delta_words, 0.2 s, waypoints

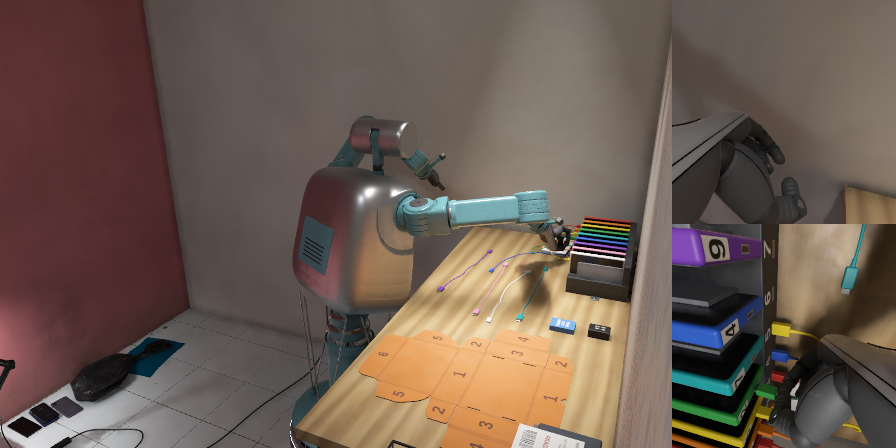R 776 720 1761, 91 7 40, -9 99 5, 0, tips 17 41 105, 20 50 107, 7 43 71. L 388 614 2065, 61 79 8, 13 0 -99, 10, tips 17 -29 106, 17 -65 108, 6 -43 74. Base. Camera 804, -2 34 94, 100 5 0

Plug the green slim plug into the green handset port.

R right 10 down 1 near 8 cw 1t505523481i506477479m500500498 L right 1 near 1 tipaway 0 open 1t500500500i500500501m500500500 B500500500
